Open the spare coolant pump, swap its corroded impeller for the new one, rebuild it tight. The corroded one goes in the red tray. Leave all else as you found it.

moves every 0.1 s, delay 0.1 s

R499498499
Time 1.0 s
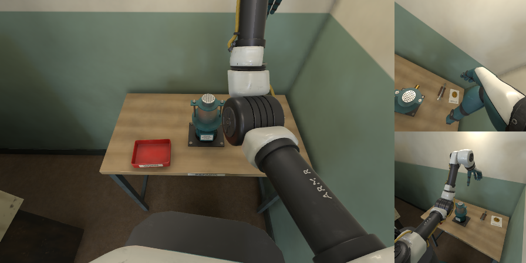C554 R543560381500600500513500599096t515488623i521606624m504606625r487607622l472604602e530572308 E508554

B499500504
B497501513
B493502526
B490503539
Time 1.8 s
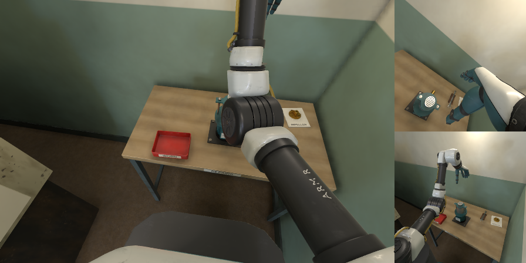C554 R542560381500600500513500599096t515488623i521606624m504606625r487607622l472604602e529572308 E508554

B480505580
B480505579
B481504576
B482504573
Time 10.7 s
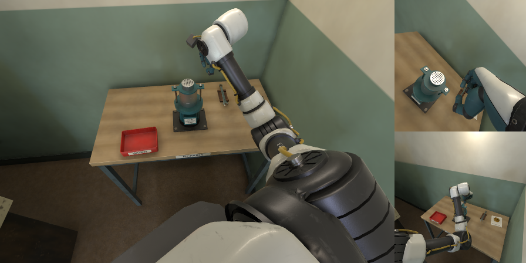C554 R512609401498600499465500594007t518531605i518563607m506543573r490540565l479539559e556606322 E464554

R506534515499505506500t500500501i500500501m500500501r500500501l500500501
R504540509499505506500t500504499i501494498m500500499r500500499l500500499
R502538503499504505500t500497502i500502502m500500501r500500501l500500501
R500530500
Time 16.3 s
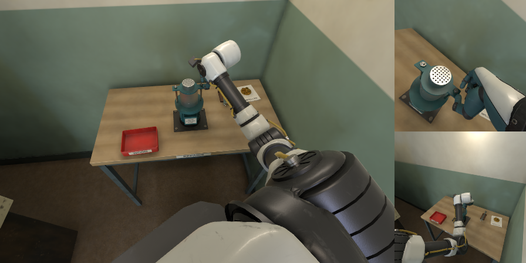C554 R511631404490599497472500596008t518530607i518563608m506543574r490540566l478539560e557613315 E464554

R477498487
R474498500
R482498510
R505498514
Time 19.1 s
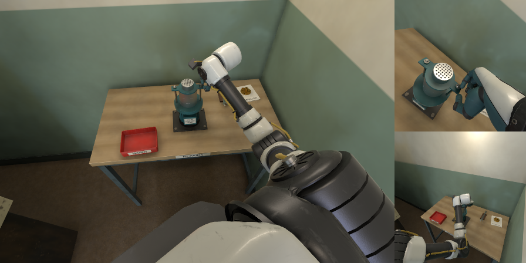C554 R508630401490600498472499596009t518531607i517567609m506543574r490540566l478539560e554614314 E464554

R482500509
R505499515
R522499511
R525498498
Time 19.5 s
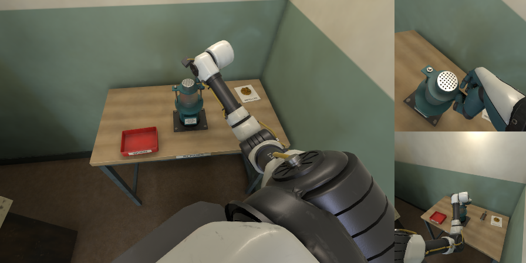C554 R507630405490599497471500596008t523530607i518563608m506543574r490540566l478539560e552613317 E464554

R518498488
R497499484t495502499
R478498487t499500500
R474498499
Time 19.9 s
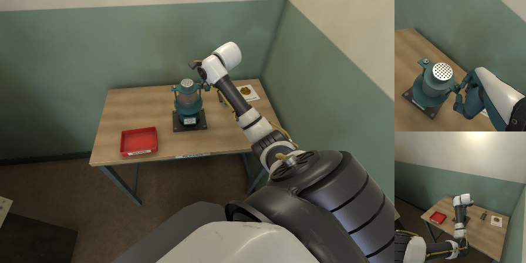C554 R508630401490600498472500596008t517531607i517566609m506543574r490540566l478539560e553614314 E464554

R480498509t501500500
R504498514
R522498511
R526499498
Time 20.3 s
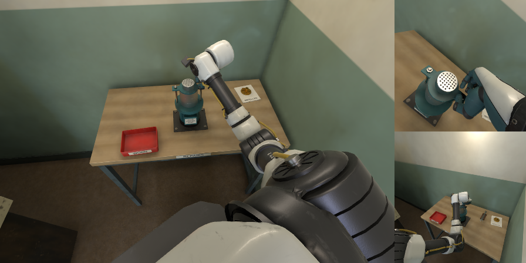C554 R507630405490599497471500596010t522528608i518563608m506543574r490540566l478539560e552613317 E464554

R517498488t495503499
R494499483t498502499
R477498487
R474498499
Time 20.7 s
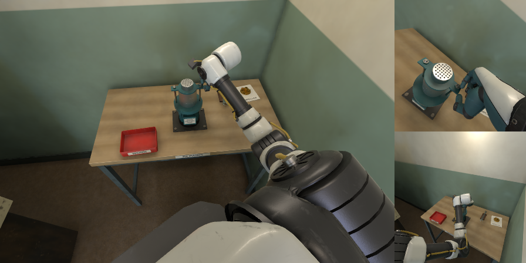C554 R507630401490599497472500596008t517531606i517566609m506543574r490540566l478539560e553614314 E464554

R482498509
R505498514
R523498511
R526498498
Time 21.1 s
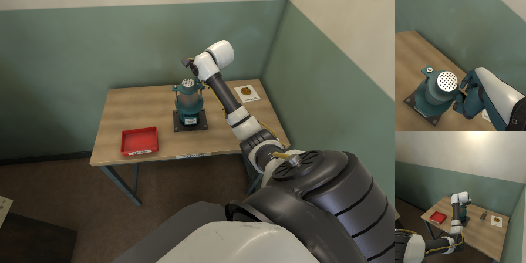C554 R507630405490599497471500596010t521529608i518563608m506543574r490540566l478539560e552613317 E464554

R517498488
R494499483
R476498487
R474497500
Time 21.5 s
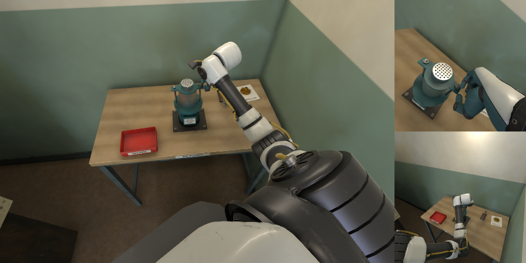C554 R508630401490599497472500596009t517531606i517566609m506543574r490540566l478539560e553614314 E464554

R482498510
R505498514
R523499510
R525498498
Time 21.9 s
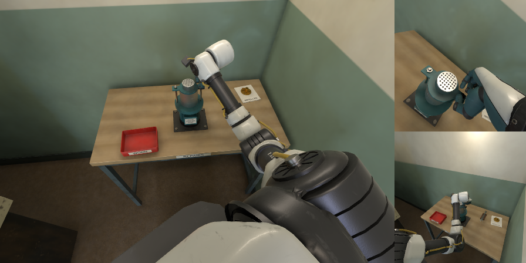C554 R507630405490599497471500596009t522529607i518563608m506543574r490540566l478539560e552613317 E464554

R517498488
R493499483
R477498487
R474498500
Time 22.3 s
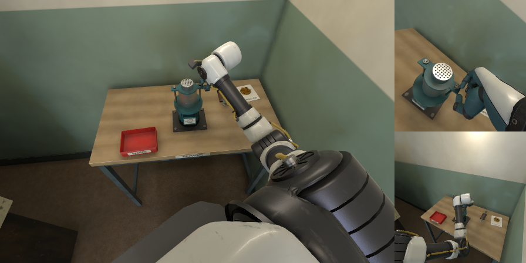C554 R507630401490599497472500596009t517531606i517566609m506543574r490540566l478539560e553614314 E464554

R483499510
R506498514
R523498510
R526498498
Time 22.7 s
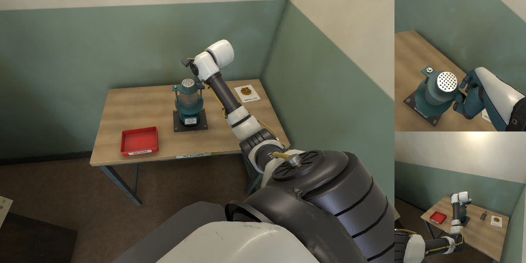C554 R508630405490599497472500596009t520529607i518563608m506543574r490540566l478539560e552613317 E464554

R515498488
R492499483
R476498487
R474498499
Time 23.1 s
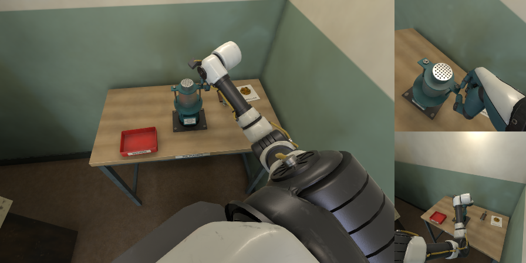C554 R507629401490599497472500596009t517531606i517566609m506543574r490540566l478539560e553614314 E464554

R484499510
R507498515
R524498511
R526498497
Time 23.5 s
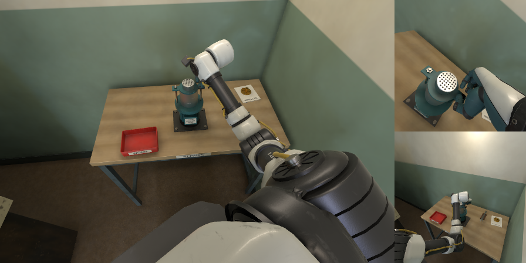C554 R508630405490599497471500596010t521528608i518563608m506543574r490540566l478539560e552613317 E464554

R515499487
R492499483
R476498487
R474497500
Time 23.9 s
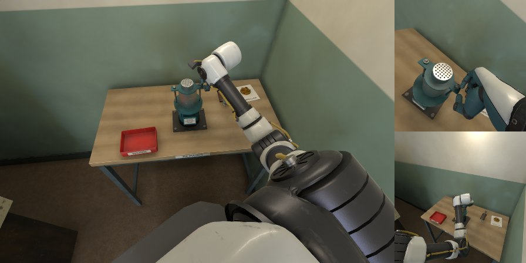C554 R507629401490599497472500596009t517531606i517566609m506543574r490540566l478539560e553614314 E464554

R484499510
R506498515
R524499512
R531498504
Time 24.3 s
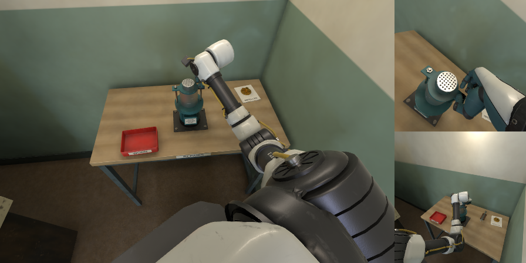C554 R507630405490599497471500596010t521528608i518563608m506543574r490540566l478539560e552613317 E464554

R528499500
R514499498
hold
hold
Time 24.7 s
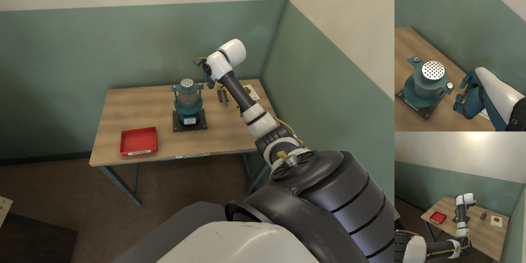C554 R514630406490599497472500596007t517531606i518563608m506543574r490540566l478539560e559611316 E464554

hold
hold
hold
hold
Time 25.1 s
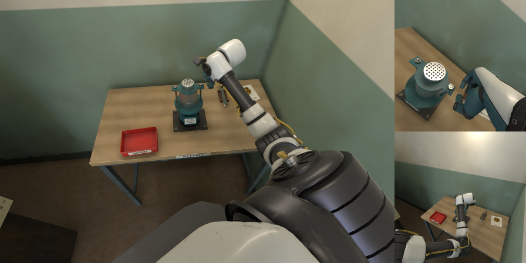C554 R514630406490599497472500596007t517531606i518563608m506543574r490540566l478539560e559611316 E464554

hold
R494497498502495495500t500497500i500503500
R487497496503491490500
R483497495503492491500
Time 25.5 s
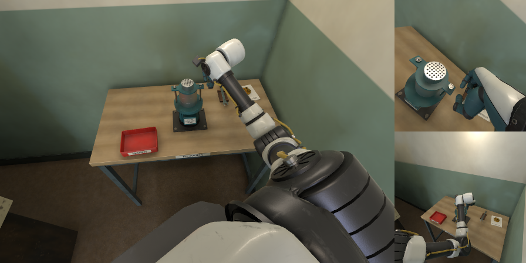C554 R512629405496600499466500594010t517529606i518565608m506543574r490540566l478539560e555612317 E464554

R484499494
R489500495
R494501496
hold
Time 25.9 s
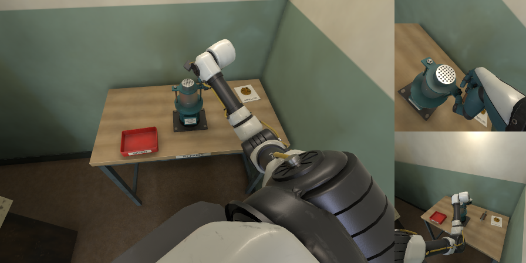C554 R508630404500600500463500593011t517528606i518566608m506543574r490540566l478539560e550614316 E464554

R499500498
hold
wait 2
Rt500505500i500495500
hold
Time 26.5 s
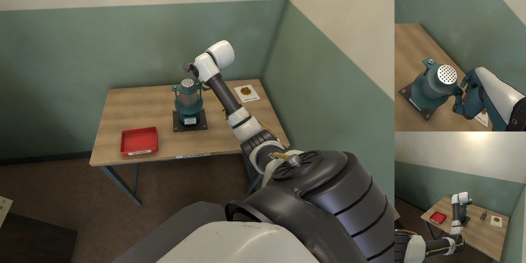C554 R508630404500600500463500593011t517528606i518566608m506543574r490540566l478539560e549614316 E464554

Ri500495500
Ri501495500
Rt500501500i501495500
Rt500497500i501494500
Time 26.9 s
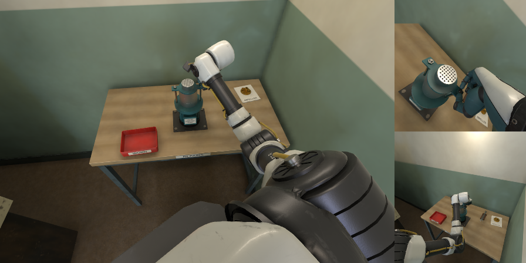C554 R508630404500600500463500593003t517533607i518559608m506543574r490540566l478539560e549614316 E464554

Rt500501499i500497498l501500499
Rt501507496i501493495m500500497r500500497l501500497
Rt501513494i502489492
Rt502512494m500500497r500500497l501500497
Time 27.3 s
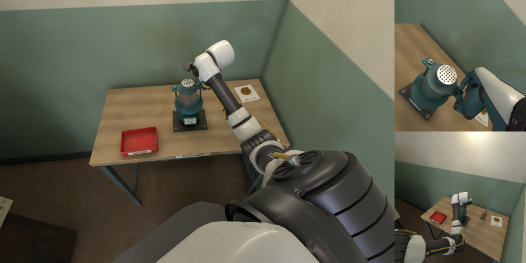C554 R508630404500600500463500593001t517534606i519557607m506543573r490540564l479539558e549614315 E464554

R500497499500499500500t502513494i503487493m500500497r500500497l501500497
R500495499500496500500m500500497r500500497
R499494499501492500500m500500497r500500497l500500498
R499495499501488500500t501512494m500500497r500500497l500500498
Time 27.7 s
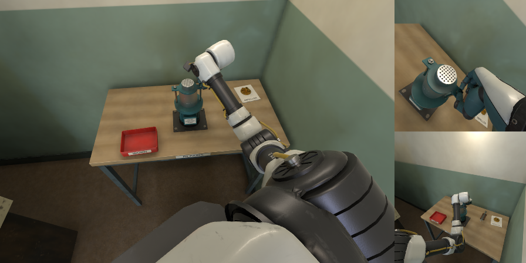C554 R508630404500600500460500592000t518535605i518556608m506544569r490540561l479539555e550613316 E464554

R499496499500486500500
R500495499500487500500m500500497r500501498l500501498
R500492498500490500500
R500489498
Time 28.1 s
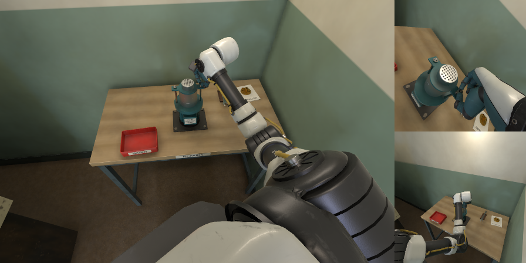C554 R507629404500600500445500584000t517535605i518556608m507544565r490540558l479540553e554611318 E464554

R502486499m500501498r499501499l500501499
R506487499
R515490500500501500500
R524494500500502500500m500501499r500501499l500501499
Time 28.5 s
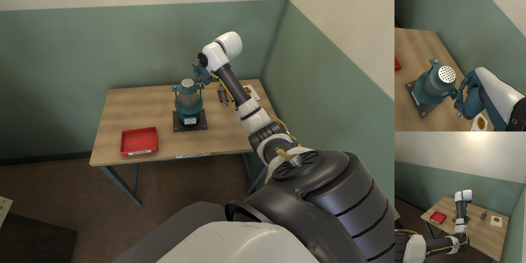C554 R509624404500600500443500582001t517535605i518556608m507544563r490541557l478541552e557608319 E464554

R530504501500503500500
R529516501500504500500
R523532500500504500500
R516545500500506500500
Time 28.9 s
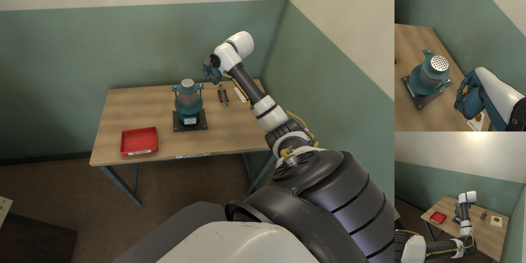C554 R520628405500600500447500585001t517535605i519556608m507545562r490542556l478542551e568606317 E464554

R511555500500507500500
R507559500500507500500
R505560499501507500500
R503560499501507499500
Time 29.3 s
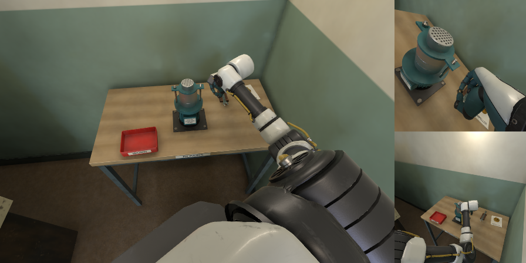C554 R524650405500600499454500589001t517535605i519556608m507545562r490542556l478542551e566613310 E464554

R502559499501506499500
R501558499500505500500
R500552499500504500500
R500543499501503500500
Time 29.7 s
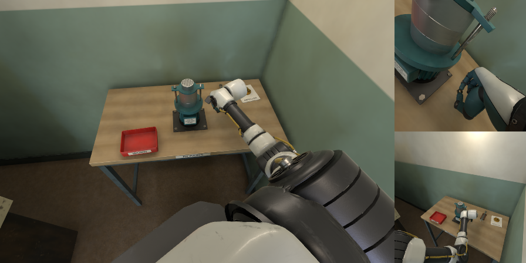C554 R525673406500600499461501592001t517535605i519556608m507545562r490542556l478542551e557619307 E464554

R499530499
R500520498
R499510499
hold
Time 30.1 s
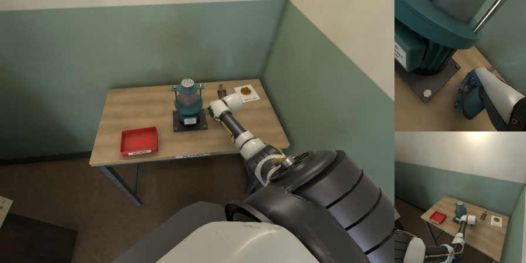C554 R525685405500600500463500593001t517535605i519556608m507545562r490542556l478542551e552620306 E464554

hold
hold
hold
Rt501509496i502490495r500501500
Rt501503499i501496499
